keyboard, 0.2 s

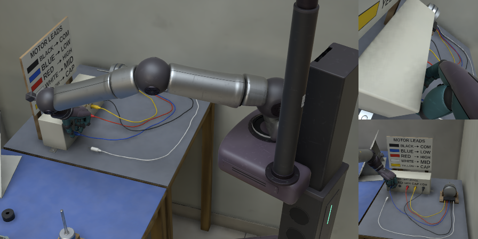R -363 1098 1349, -3 100 2, 46 0 89, 19, tips 15 29 125, 24 64 126, 7 62 125, -10 42 59, -22 41 53. Base. Camera 1157, -1 62 79, 100 1 0

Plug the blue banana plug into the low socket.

> z4 thumb 0 1 0 index 0 -3 -1 middle 0 -2 0 little 0 0 2
